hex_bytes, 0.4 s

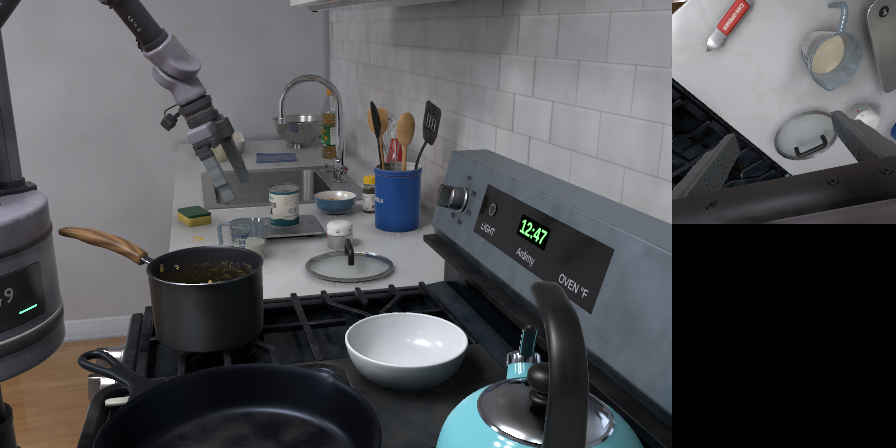R -210 314 1364, 39 92 5, 13 -10 99, 110. Camera 1424, 0 28 96, 100 1 0

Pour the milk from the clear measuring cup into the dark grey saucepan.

8F6A799787136E848A000
